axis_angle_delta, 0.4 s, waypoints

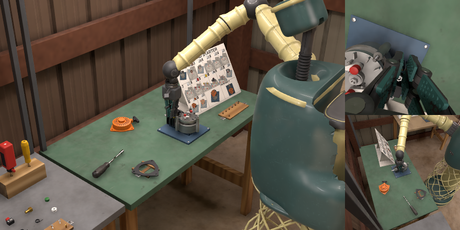R 733 -142 108, -1 0 -100, 100 3 -1, 9. Base. Camera -510 1472 1279, 53 -69 -50, -79 -61 0

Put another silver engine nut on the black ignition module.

position: 0.0 0.0 0.2; rotation: -0.10 0.87 -0.48 0.1; gripper: 2.4
base: 0.0 0.0 0.0
